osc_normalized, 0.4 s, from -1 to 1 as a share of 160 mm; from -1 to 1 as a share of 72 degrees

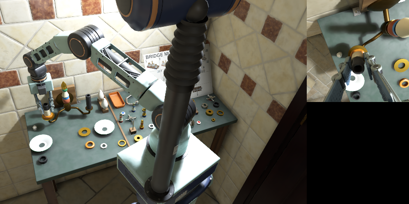R 637 196 118, 0 0 -100, -26 -96 0, 31. Base. Camera -355 473 1049, 53 -52 -67, -64 -76 9

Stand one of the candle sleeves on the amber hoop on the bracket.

[0.000, 0.000, 0.000, 0.000, 0.000, 0.000, 0.33, 0.000, 0.000, 0.000]
